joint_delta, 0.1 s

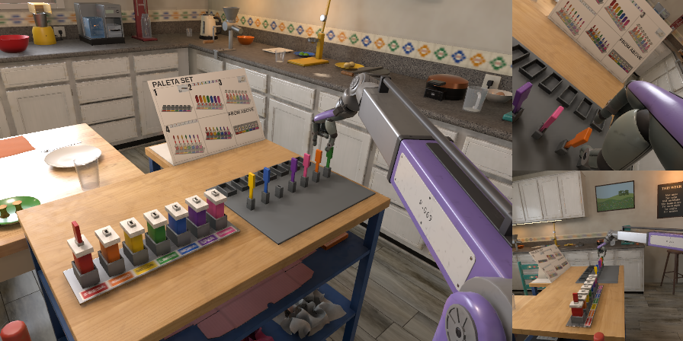R joints 38 95 255 25 -67 -44, 740 -429 138, 0 0 -100, 100 4 0, 17, tips 15 22 122, 15 73 123, 6 36 86, -9 31 78, -18 32 70. Torso joints 636. Base. Camera 39 409 589, 68 -57 -46, -62 -78 4

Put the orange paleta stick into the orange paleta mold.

R497481500502519494490t500506500i501490499m500500500r500500499l500500500 B500500500
